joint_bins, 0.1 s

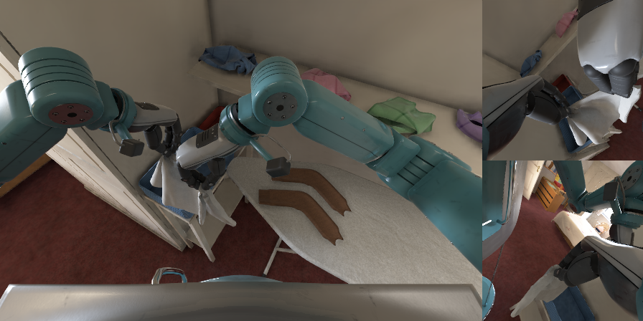R joints 58 15 -61 116 73 -78 -2, 292 71 1218, -7 7 -99, -2 100 7, 0, tips 17 43 122, 16 57 125, 5 42 123. L joints 49 44 -43 135 53 -97 39, 374 156 1218, -7 7 -99, -88 46 10, 0, tips 18 -45 122, 21 -58 124, 4 -47 125. Torso joints 530. Base. Head 0 54. Camera 92 -1 1577, 58 0 -81, 0 -100 0

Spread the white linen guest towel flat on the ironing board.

128 127 128 126 128 128 127 0 128 128 128 128 128 128 128 128 128 128 129 128 127 128 129 127 0 128 128 128 128 128 128 128 128 128 128 116 113 120 128 128
